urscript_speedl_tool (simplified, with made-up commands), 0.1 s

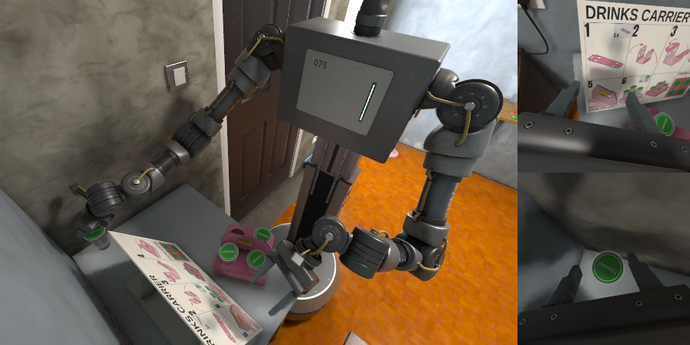R -505 682 445, -59 80 12, 21 0 98, 72. L 49 587 212, -64 67 -38, -51 0 86, 72. Base. Camera 1581, 4 69 73, 100 -6 0

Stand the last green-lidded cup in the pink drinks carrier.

right: speedl(in_tool([0.000, 0.000, 0.000, 0.00, 0.00, 0.00]), a=5)
right: rq_move(88)
left: speedl(in_tool([0.000, 0.000, 0.000, 0.00, 0.00, 0.00]), a=5)
left: rq_move(88)
set_base([0.000, 0.000, 0.00])
